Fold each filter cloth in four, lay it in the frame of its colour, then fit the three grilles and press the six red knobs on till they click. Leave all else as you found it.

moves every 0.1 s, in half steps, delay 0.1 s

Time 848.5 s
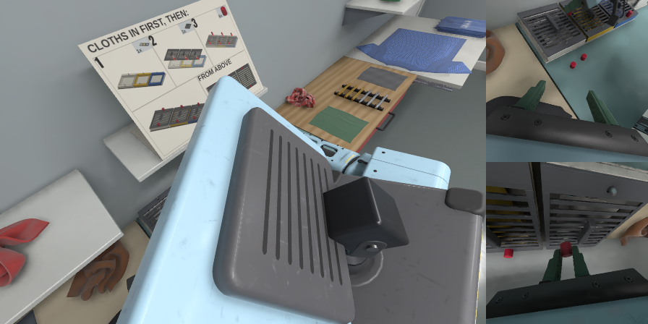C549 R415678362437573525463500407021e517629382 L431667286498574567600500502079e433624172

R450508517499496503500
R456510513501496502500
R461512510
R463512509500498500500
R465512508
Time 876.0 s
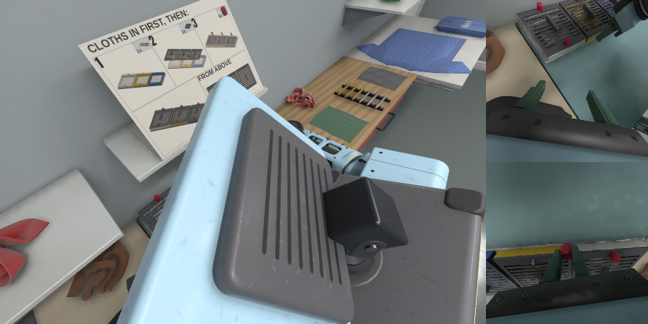C549 R455685350471594518445500416021e529632390 L431667286498574567600500502079e433624172

R520496547500502500500
R518498543500504500500
R514500538
R513500536502502499500
R512500535500504500500
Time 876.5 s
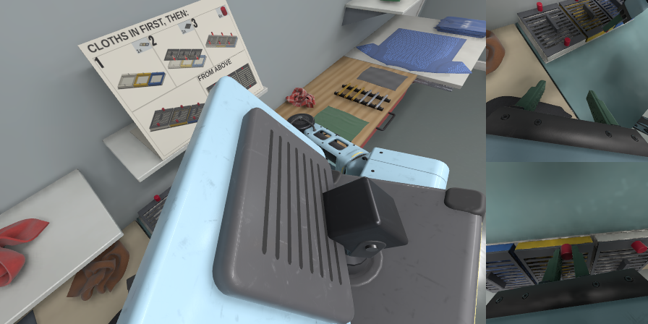C549 R461684363472594519443500418021e540631397 L431667286498574567600500502079e433624172

R510500527
R508502516
R504500510
R500500504
hold
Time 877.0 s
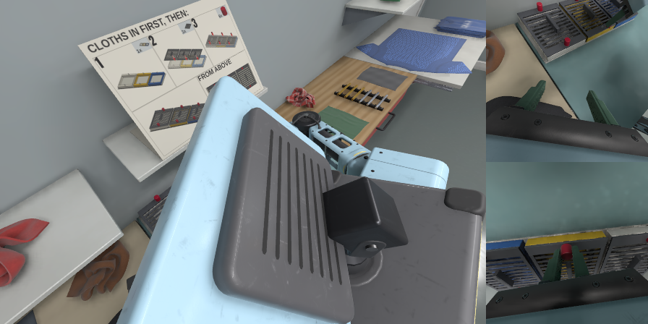C549 R463684368472594520442500419021e544631398 L431667286498574567600500502079e433624172

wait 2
R500500500
R498500504
R494500506
R491502508
R489502509503502501500
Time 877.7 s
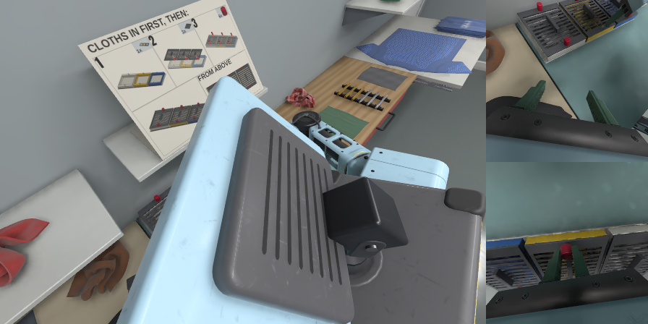C549 R462684370472594520442500419021e544631398 L431667286498574567600500502079e433624172

R487504510
R489504512
R492504510
R494504506
R495506503
